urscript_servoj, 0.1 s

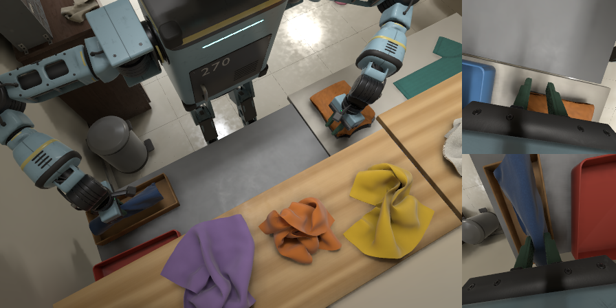R joints 80 101 -93 121 79 -67 -67, 263 -507 156, 1 -1 -100, 100 -1 1, 21. L joints 70 67 -84 120 76 -64 -38, 343 263 107, -1 -26 -97, -100 1 1, 28. Torso joints 498. Base. Camera 610 -234 1045, -35 13 -93, 47 88 -6
servoj([1.4024, 1.7544, -1.6267, 2.1120, 1.3870, -1.1611, -1.1679]) # right
rq_move(207) # right
servoj([1.2166, 1.1630, -1.4733, 2.0945, 1.3292, -1.1106, -0.6647]) # left
rq_move(190) # left
set_torso([0.498])
set_base([0.000, 0.000, 0.0000])

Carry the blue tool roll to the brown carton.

servoj([1.3934, 1.7512, -1.6353, 2.1042, 1.3807, -1.1436, -1.1701]) # right
rq_move(218) # right
